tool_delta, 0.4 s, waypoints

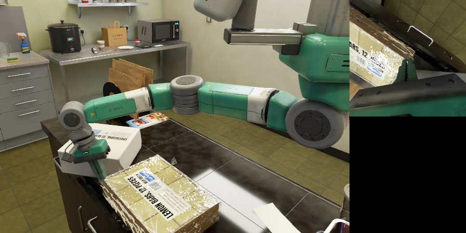R -235 545 687, 27 96 -2, -96 28 9, 3. Base. Camera 641, 1 43 90, 100 -1 0

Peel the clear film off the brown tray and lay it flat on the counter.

R500498497500500500497 B500500500
